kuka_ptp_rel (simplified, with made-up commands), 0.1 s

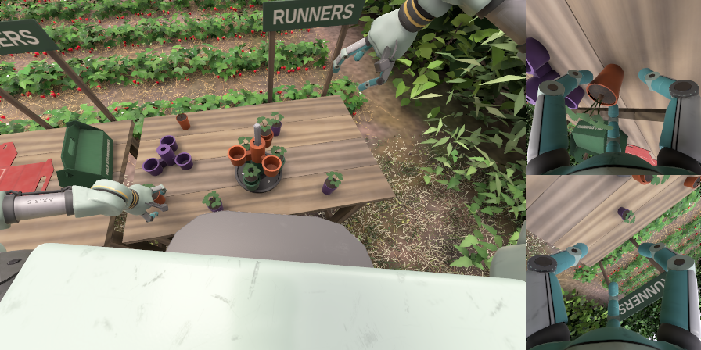R joints 92 44 -75 92 118 -96 35, 605 -198 405, 33 30 -89, 67 60 45, 82, tips 0 -49 147, 42 24 147, -42 24 147. L joints 44 78 -94 123 41 -64 110, 333 423 55, 35 12 -93, -88 -30 -37, 71, tips 0 49 147, 36 -21 147, -35 -20 148. Torso joints 475. Base. Camera 92 6 714, 49 4 -87, 7 -100 0

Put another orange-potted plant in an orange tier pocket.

R: GRIP(82.1)
L: GRIP(50.8)
L: SET_index({index_x -2.5, index_y 0.8, index_z -0.6})
L: SET_middle({middle_x 1.8, middle_y 2.2, middle_z -0.6})
